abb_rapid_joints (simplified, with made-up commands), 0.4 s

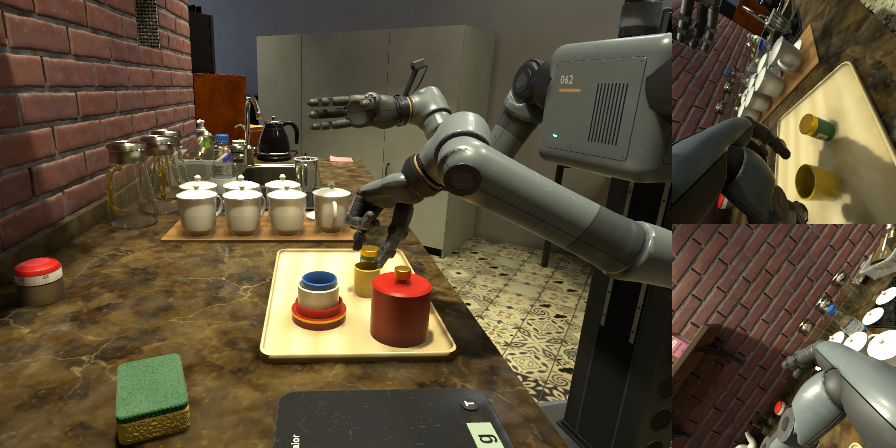R joints 8 26 -25 131 -21 -53 137, 587 -128 290, 74 67 -1, 67 -74 -11, 96, tips 17 -13 122, 29 106 124, 6 107 125, -18 107 121. L joints 23 26 -8 98 -128 72 120, 596 102 82, 41 5 -91, -29 95 -8, 36, tips 17 -10 124, 27 -82 125, 6 -44 75, -13 -40 67. Torso joints 601. Camera 816 749 327, -24 -93 -29, -97 25 2
T_ROB_R: MoveAbsJ [8.1,25.6,-24.5,130.7,-20.7,-52.6,136.9], v10, fine, tool0;
T_ROB_R: g_MoveTo 96.0;
T_ROB_R: Set_thumb [16.8,-12.7,121.9];
T_ROB_R: Set_index [29.1,105.9,123.5];
T_ROB_R: Set_middle [5.6,107.0,124.6];
T_ROB_R: Set_ring [-18.0,106.8,121.1];
T_ROB_L: MoveAbsJ [23.2,25.6,-7.6,97.5,-127.9,72.5,119.7], v10, fine, tool0;
T_ROB_L: g_MoveTo 36.3;
T_ROB_L: Set_thumb [17.4,-10.3,123.9];
T_ROB_L: Set_index [26.7,-81.8,125.2];
T_ROB_L: Set_middle [5.6,-44.2,74.5];
T_ROB_L: Set_ring [-13.1,-40.0,66.6];
Set_torso [601.4];

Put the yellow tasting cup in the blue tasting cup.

T_ROB_L: MoveAbsJ [21.5,25.1,-8.4,96.2,-128.2,69.9,117.8], v60, fine, tool0;
T_ROB_L: g_MoveTo 28.4;
T_ROB_L: Set_thumb [16.4,-17.3,123.9];
T_ROB_L: Set_index [25.7,-73.8,125.2];
T_ROB_L: Set_middle [5.6,-44.0,74.1];
T_ROB_L: Set_ring [-13.3,-40.7,65.9];
